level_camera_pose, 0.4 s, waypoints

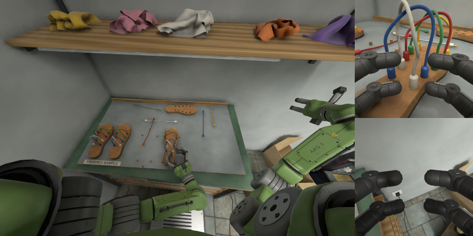R 584 396 377, 39 58 72, 88 0 -47, 22, tips 19 -19 131, 18 19 130, -18 19 131, -18 -19 131. L -22 655 275, -45 4 89, 89 0 45, 26, tips 18 21 130, 18 -21 130, -18 -21 130, -18 21 130. Base. Camera 726, 0 78 62, 100 0 0
R646599344539558572588500453022t500500500i500500500m500500500r500500500 L494664319455504589589500545026t500500500i500500500m500500500r500500500 B500500500

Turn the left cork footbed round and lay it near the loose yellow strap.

Rm500501500 L495650314455504589588485545027
